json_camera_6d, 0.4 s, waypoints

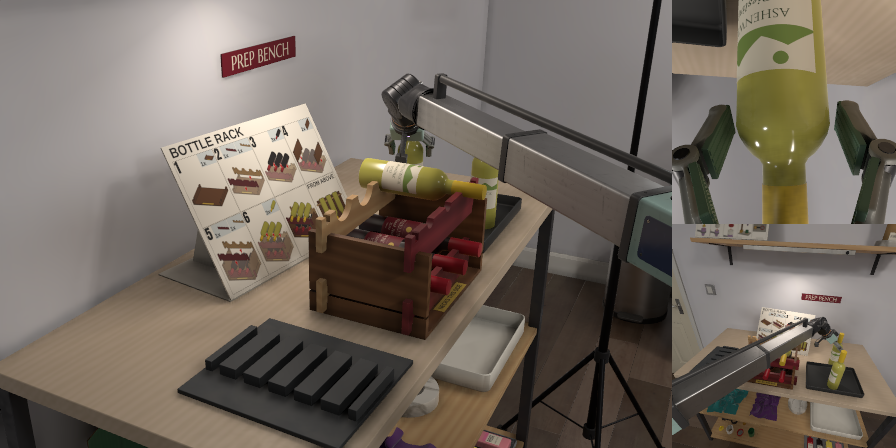R 174 -173 1733, 15 39 91, -98 -7 19, 73. Camera 642, 0 -93 -38
{"arm": {"position": [0.174, -0.173, 1.733], "rotation": [-0.144, 0.917, -0.372, -0.978, -0.075, 0.194], "gripper": 0.073}}

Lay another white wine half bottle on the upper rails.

{"arm": {"position": [0.174, -0.164, 1.736], "rotation": [-0.143, 0.916, -0.374, -0.978, -0.074, 0.194], "gripper": 0.033}}
